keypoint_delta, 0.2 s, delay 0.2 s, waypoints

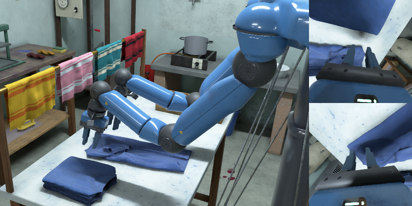R -151 676 1328, -19 98 3, 76 17 -63, 32. L -217 672 1158, -20 98 4, -95 -20 25, 33. Base. Camera 759, 2 39 92, 100 -5 0

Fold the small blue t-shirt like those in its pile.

R469509515504505487520502512 L492512532512505499513499499 B500500500
